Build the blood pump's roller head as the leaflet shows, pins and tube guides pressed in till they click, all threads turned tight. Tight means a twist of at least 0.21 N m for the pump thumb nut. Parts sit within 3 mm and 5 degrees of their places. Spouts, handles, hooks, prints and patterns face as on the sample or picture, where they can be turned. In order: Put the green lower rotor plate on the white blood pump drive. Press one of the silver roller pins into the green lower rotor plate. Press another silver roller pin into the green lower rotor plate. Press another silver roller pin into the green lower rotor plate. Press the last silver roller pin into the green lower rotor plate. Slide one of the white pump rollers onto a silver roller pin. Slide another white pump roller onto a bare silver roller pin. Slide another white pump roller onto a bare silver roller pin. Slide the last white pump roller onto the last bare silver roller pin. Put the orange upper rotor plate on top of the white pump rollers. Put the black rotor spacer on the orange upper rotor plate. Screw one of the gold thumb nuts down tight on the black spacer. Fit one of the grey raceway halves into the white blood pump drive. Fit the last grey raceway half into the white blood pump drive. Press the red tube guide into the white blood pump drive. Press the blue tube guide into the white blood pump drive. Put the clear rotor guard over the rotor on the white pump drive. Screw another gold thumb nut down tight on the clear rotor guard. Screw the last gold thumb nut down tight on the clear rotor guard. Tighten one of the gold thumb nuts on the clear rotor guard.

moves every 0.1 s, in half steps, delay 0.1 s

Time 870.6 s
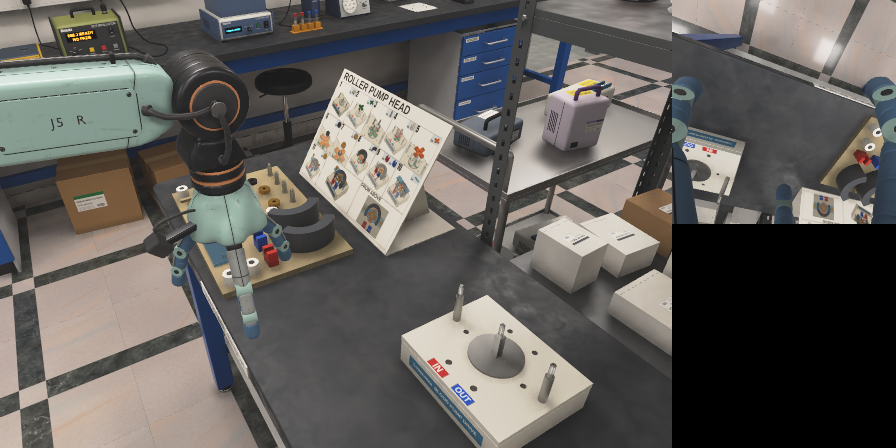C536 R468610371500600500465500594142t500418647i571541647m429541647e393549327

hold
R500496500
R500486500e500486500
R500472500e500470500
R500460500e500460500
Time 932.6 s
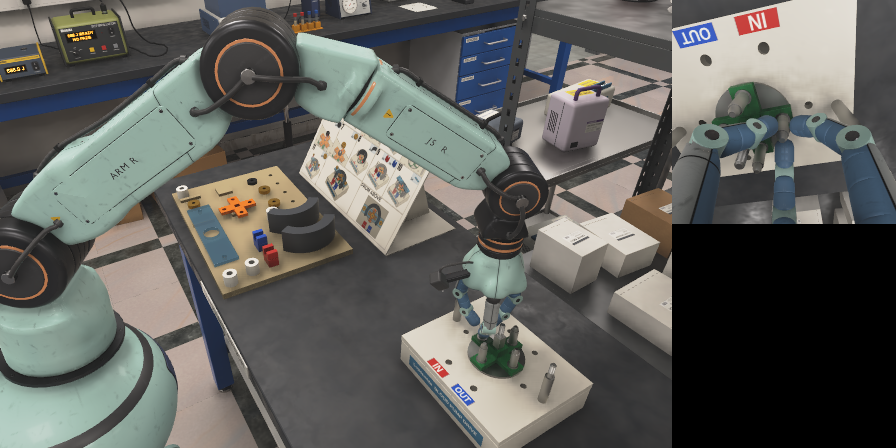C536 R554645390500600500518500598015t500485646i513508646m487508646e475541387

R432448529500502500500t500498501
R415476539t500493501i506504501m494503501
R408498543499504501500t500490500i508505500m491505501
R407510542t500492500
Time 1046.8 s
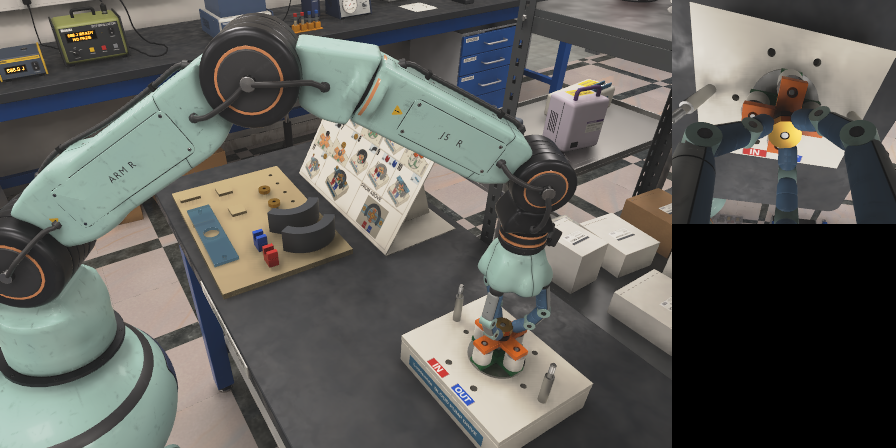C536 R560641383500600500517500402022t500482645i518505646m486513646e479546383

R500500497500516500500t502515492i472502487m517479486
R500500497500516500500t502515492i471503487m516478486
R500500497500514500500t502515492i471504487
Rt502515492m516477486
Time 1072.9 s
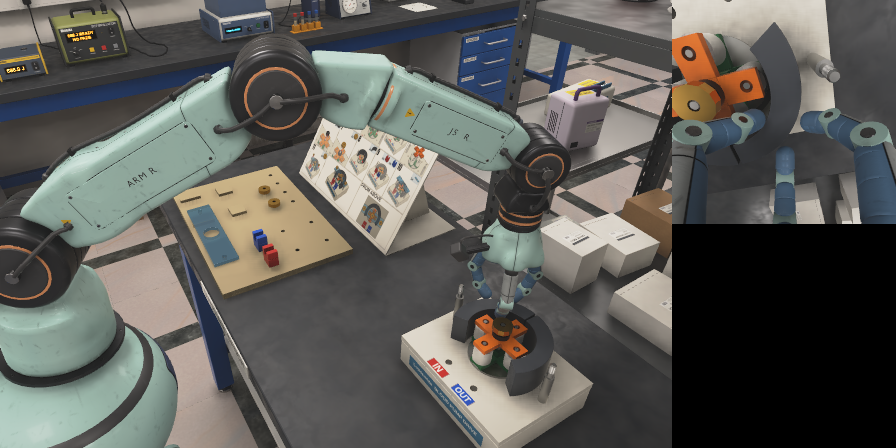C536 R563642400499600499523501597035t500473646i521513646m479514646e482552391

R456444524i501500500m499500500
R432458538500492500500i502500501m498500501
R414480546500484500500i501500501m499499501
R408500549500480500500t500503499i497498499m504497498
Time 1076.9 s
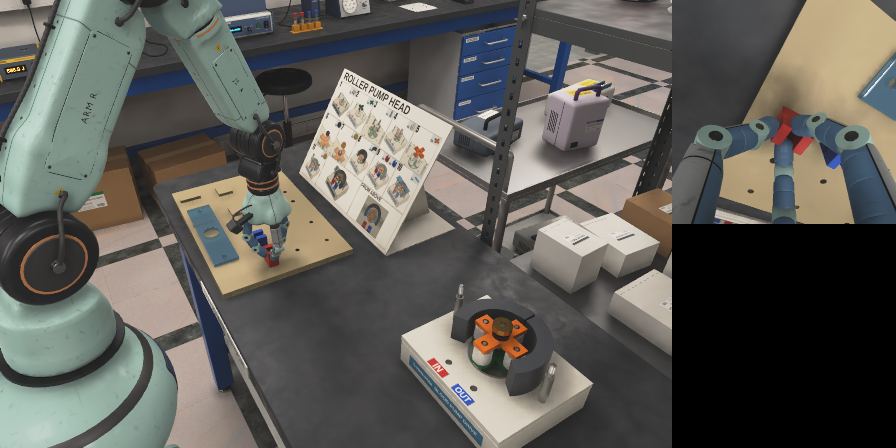C536 R464661453500600500452500588011t500487646i511507646m488507646e437523420

R514460488m530482475
R536454468i471481476m529482476
R556462446
R570472434i471480476
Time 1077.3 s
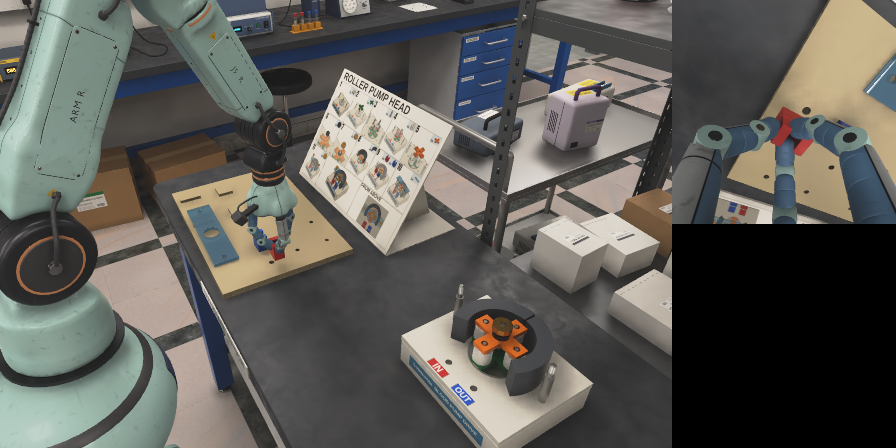C536 R471652446500600500452500588009t500488645i510508645m489507645e436519411

R577480429
R576486426
R575488428499498499500
R575490428i472480476m528481476
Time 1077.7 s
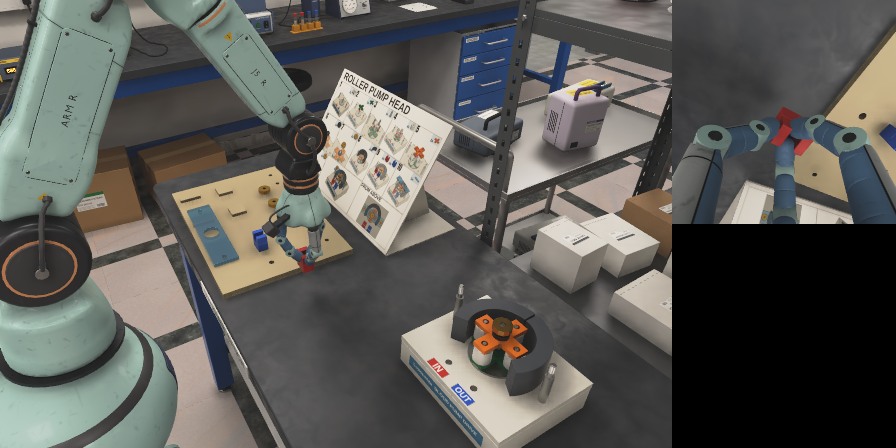C536 R488649430500600501452499588009t500488645i510508646m489507645e441518404

R575492428
R575490428
R576490426
R578490425499498499500
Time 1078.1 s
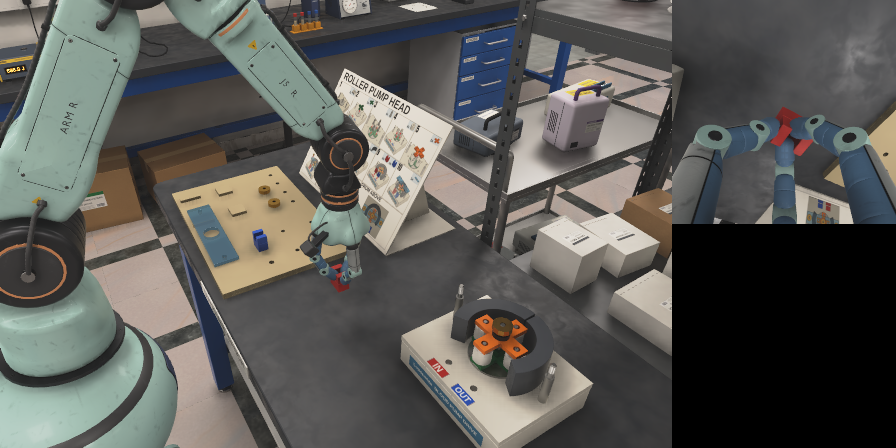C536 R504646414500600501452499587009t500488645i510507646m489507645e448520397

R578490425
R577490429t500525484i473479476m528480477
R578490428
R576492426
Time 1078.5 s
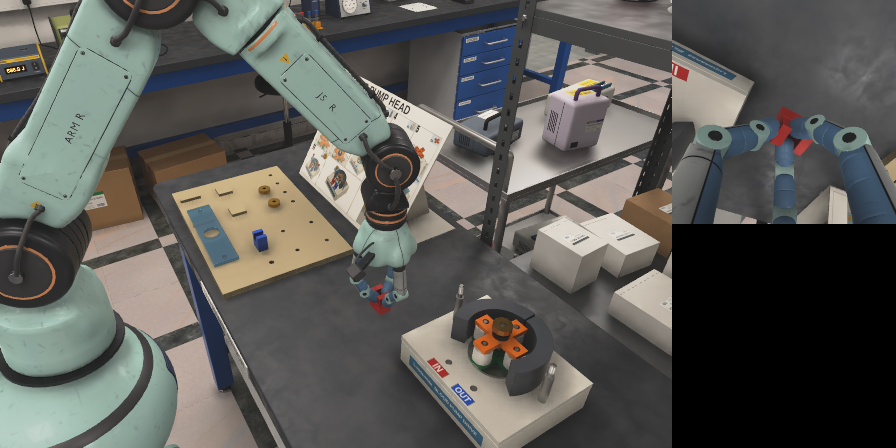C536 R521644398500600500451500587009t500488645i510507646m489507645e457524391

R575494428500498500500
R574498429
R568502435499500499500
R556512448
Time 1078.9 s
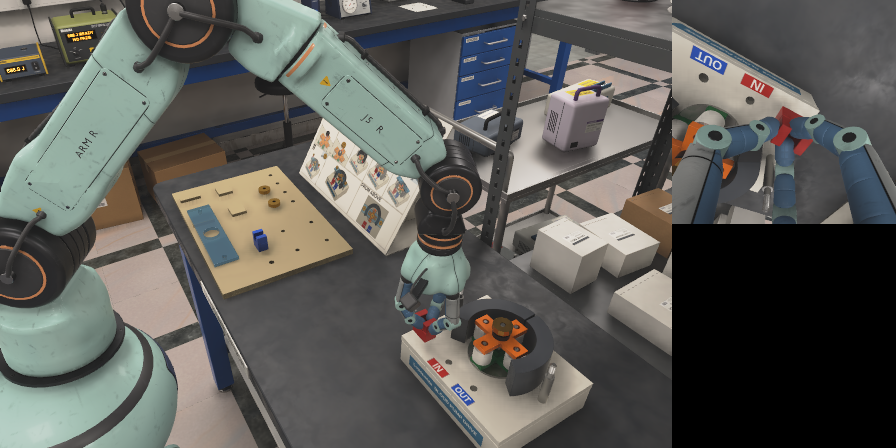C536 R537643382499600501450499587009t500488645i510507646m489507645e467531384

R537520466
R516514482i473478477m527480477
R504504496
hold
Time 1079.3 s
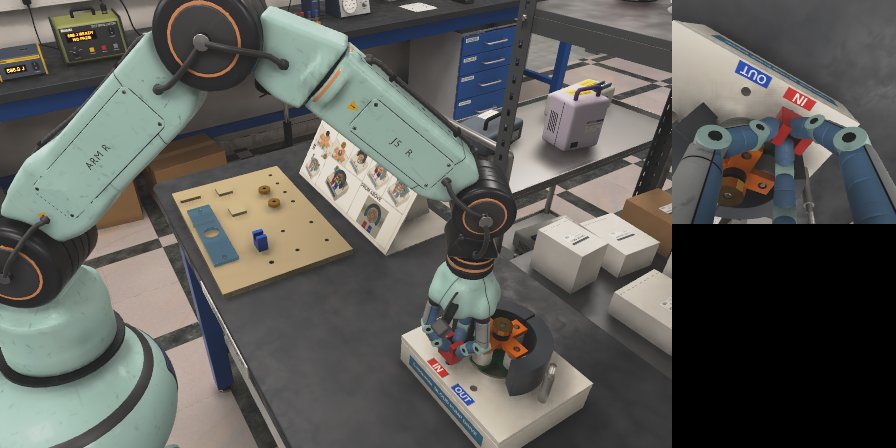C536 R542646377500600500450500587009t500488645i510507646m489507645e471535382

hold
R499506501499498499500t500529479i471477472m529478473
R499510501t500531477i469476469m531477470
R500510503499498501500
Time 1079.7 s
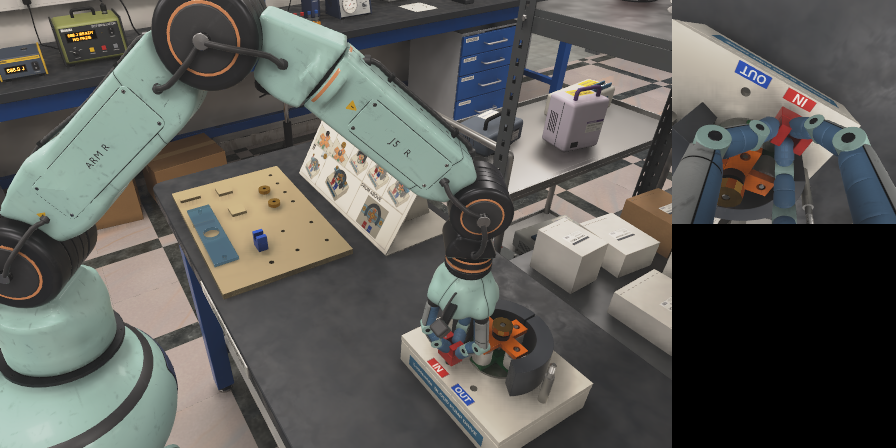C536 R542647378500600499449501586009t500488645i510507646m489507645e471535382

R499512501t500530478
R500514500
R500516500i469475469
R500516500
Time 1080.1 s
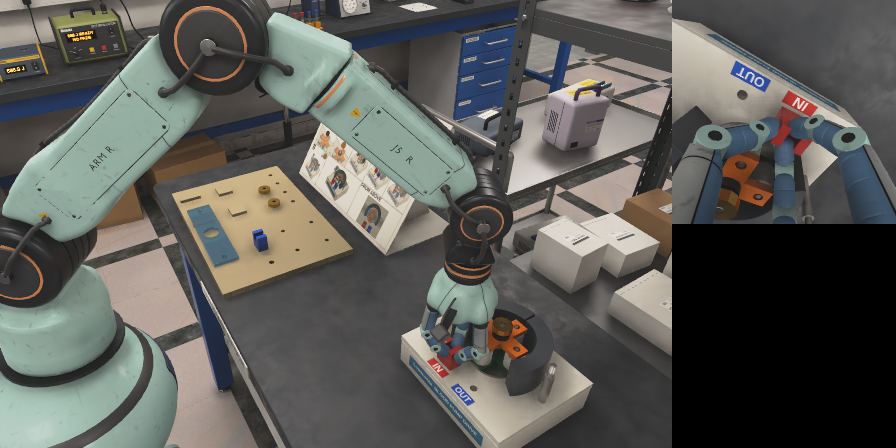C536 R542650378500600499449501586009t500487645i510507646m489507645e472537382

R499520501
R500524500
R500528500t500530479i465479466m535480468
R500528500
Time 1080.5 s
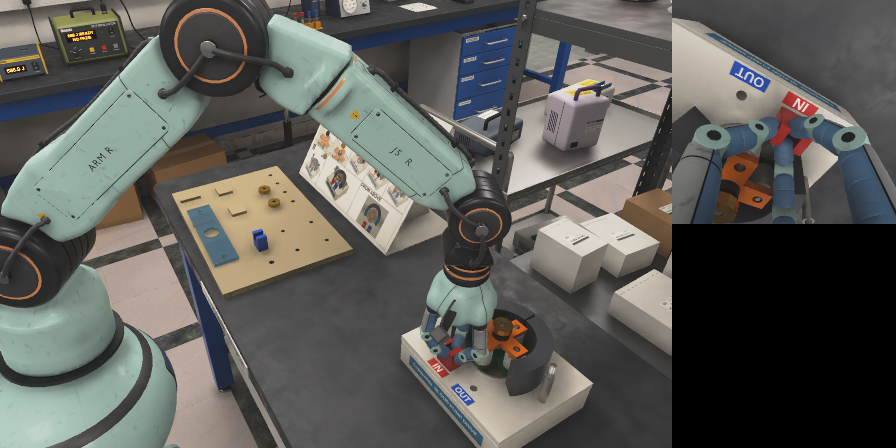C536 R542650378500600499449501586009t500487645i510506645m489506645e473537382

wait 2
R500520500
R500514500
R500506500
R499500501500500500500
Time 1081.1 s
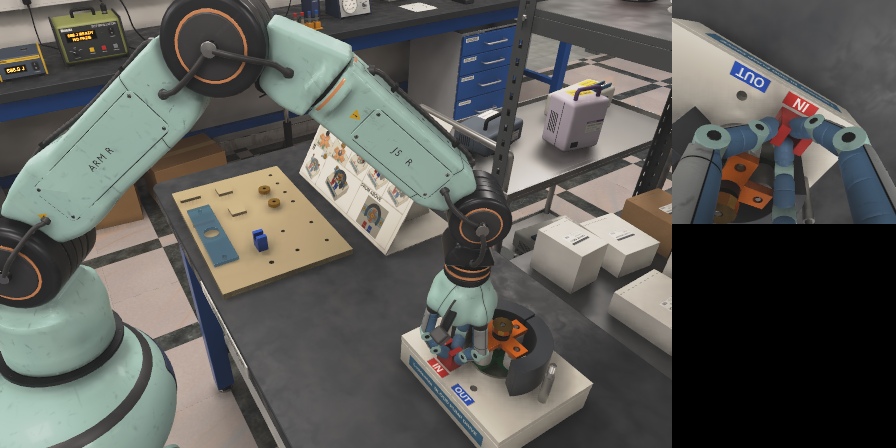C536 R542650378500600499449501586009t500487645i510507646m489507645e472537382

R499498501
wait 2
Rt500516491i481488486m520488486
R500500500t500501500i499500500m501500500
Rt500498500i502501500m498501500
Rt500496500i503502500m497502500
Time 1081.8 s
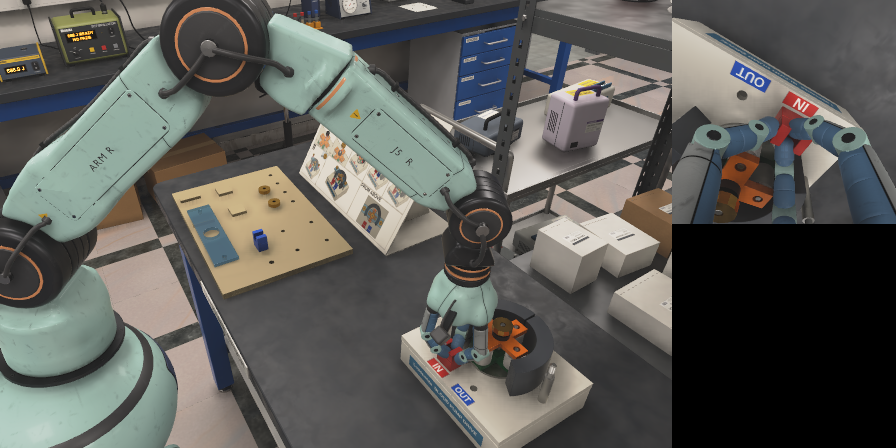C536 R542650378500600499449500586011t500486646i511507646m488507646e472537382

Rt500496499i503502499m497502499
Rm497502500
R499500501t500499500
Ri503502501m496502501
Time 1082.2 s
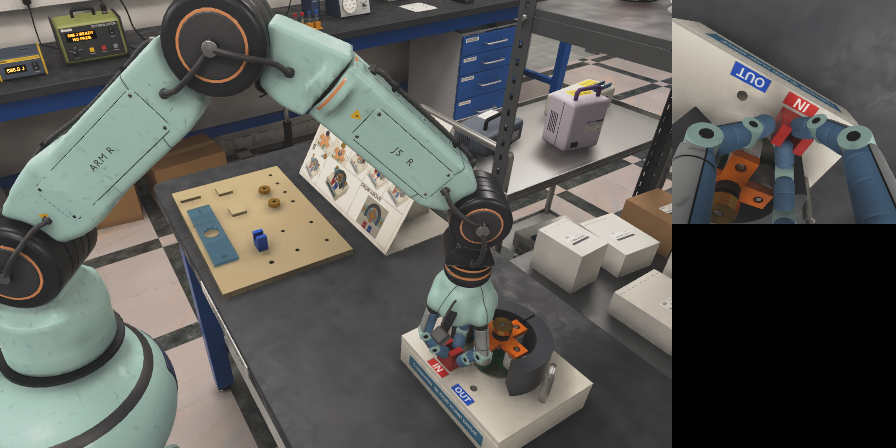C536 R542650378500600499449501586016t500482645i512508644m487508645e472537382

Ri504503501
R499498501m496503501
R494486503i504504502m498503501
R490466507i504504502m500501501
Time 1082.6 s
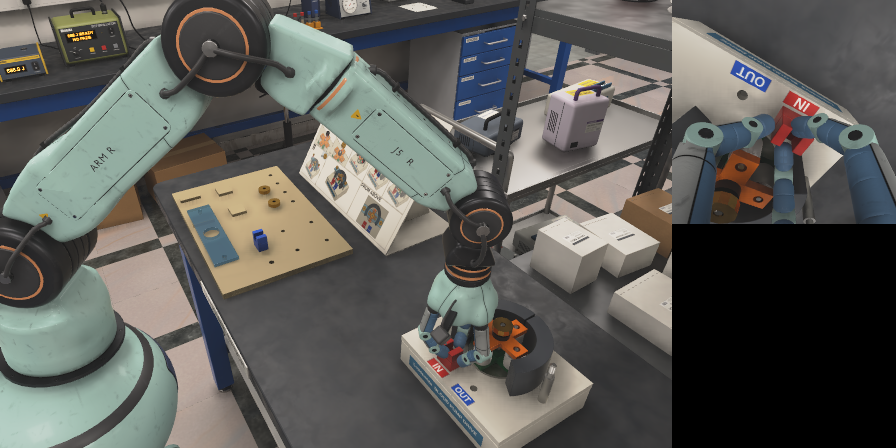C536 R542649378500600499449501586020t500482645i514508645m482510646e472536382

R474458525
R451470550i501502500
R435486568t500499501i501500500
R428496575t500498501i501499500m499500500
